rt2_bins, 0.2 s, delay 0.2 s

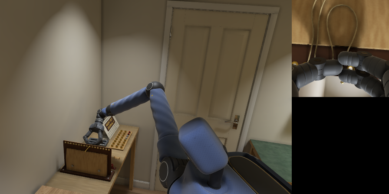R 431 -875 221, 33 73 -60, -91 41 0, 0, tips 0 -9 157, 15 6 159, -15 8 160. Base. Camera 442 474 1073, -26 -91 -33, -97 25 7

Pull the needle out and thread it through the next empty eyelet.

0 128 128 128 128 128 128 255 128 129 128 128 128 128 128 128 128 128 128 128
